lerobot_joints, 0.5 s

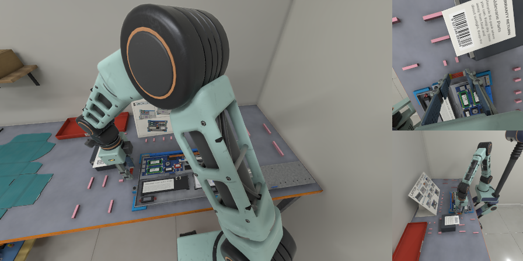R joints -36 26 15 106 -13 47 -33, 364 349 843, 6 0 -100, 100 0 6, 45. Torso joints 243. Base. Camera 1 123 1383, 71 -10 -69, -14 -99 0
{"j1.pos": -36.0, "j2.pos": 26.2, "j3.pos": 14.7, "j4.pos": 105.6, "j5.pos": -12.6, "j6.pos": 47.4, "j7.pos": -32.6, "grip.pos": 32, "t1.pos": 242.9, "forward.pos": 0.0, "left.pos": 0.0, "turn_left.pos": 0.0}

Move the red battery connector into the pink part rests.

{"j1.pos": -36.3, "j2.pos": 28.2, "j3.pos": 14.3, "j4.pos": 106.7, "j5.pos": -13.4, "j6.pos": 44.0, "j7.pos": -31.9, "grip.pos": 25, "t1.pos": 242.9, "forward.pos": -0.2, "left.pos": 0.0, "turn_left.pos": 0.0}
